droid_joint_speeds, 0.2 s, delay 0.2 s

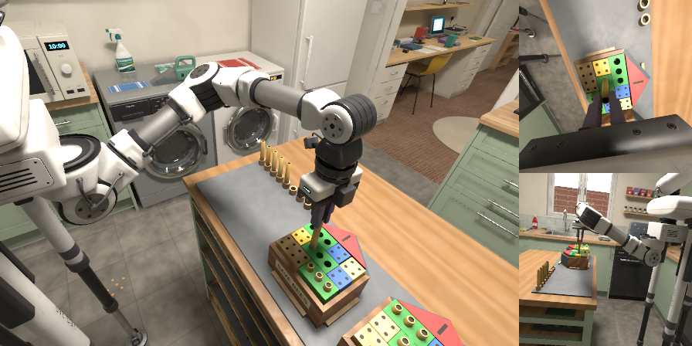R joints -13 115 81 93 64 97 6, 629 -316 200, 0 -1 -100, 100 -2 0, 14. Torso joints 607. Base. Camera 316 -536 606, 45 63 -63, 83 -55 4

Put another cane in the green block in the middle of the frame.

[-0.02, -0.18, 0.20, 0.20, 0.20, -0.23, -0.08, 0.93, 0.000, 0.000, 0.000, 0.00]
